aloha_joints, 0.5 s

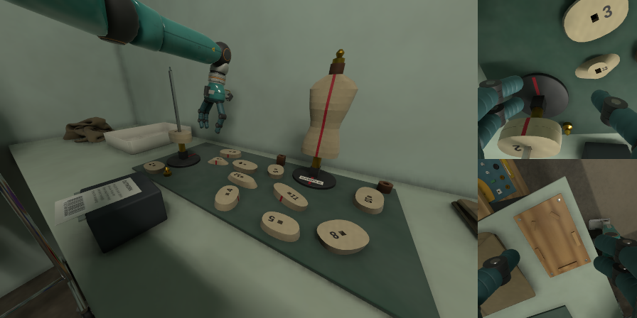R joints 109 105 -82 114 -69 95 38, 364 -398 1091, 0 0 -100, -100 8 0, 72, tips 0 -46 146, 12 44 146, -12 44 146. L joints 72 80 -65 54 -87 96 -94, 449 598 927, -21 3 -98, 10 -99 -5, 66, tips 0 42 146, 12 -41 146, -12 -41 146. Torso joints 469. Base. Head 52 24. Camera 165 72 1054, 57 72 -40, 78 -62 0
[1.259, 1.394, -1.128, 0.939, -1.515, 1.677, -1.635, 0.52, 0.000, 0.042, 0.146, 0.012, -0.041, 0.146, -0.012, -0.041, 0.146, 1.906, 1.833, -1.438, 1.995, -1.201, 1.660, 0.663, 0.57, 0.000, -0.046, 0.146, 0.012, 0.044, 0.146, -0.012, 0.044, 0.146, 0.469, 0.000, 0.000, 0.000, 0.900, 0.415]

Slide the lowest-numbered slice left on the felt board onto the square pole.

[1.269, 1.295, -1.151, 0.971, -1.618, 1.577, -2.107, 0.52, 0.000, 0.042, 0.146, 0.012, -0.041, 0.146, -0.012, -0.041, 0.146, 1.906, 1.834, -1.438, 1.995, -1.201, 1.660, 0.663, 0.58, 0.000, -0.046, 0.146, 0.012, 0.044, 0.146, -0.012, 0.044, 0.146, 0.469, 0.000, 0.000, 0.000, 0.900, 0.415]
